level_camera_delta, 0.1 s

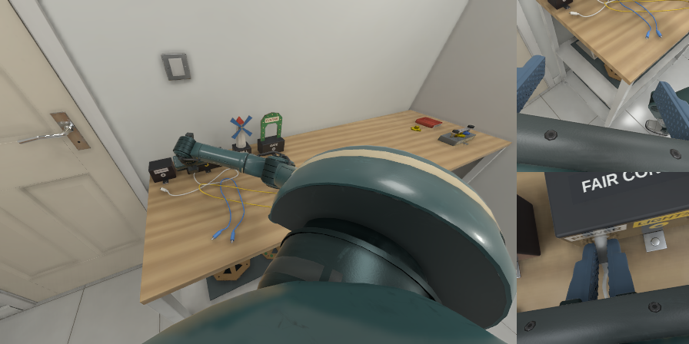R -278 459 581, -23 82 53, 92 0 39, 11. L -458 172 -9, 33 52 79, 88 12 -45, 110. Base. Head -55 39. Camera 499, 0 63 77, 100 0 0

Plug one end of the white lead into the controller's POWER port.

R501500499500500500512 L500500500
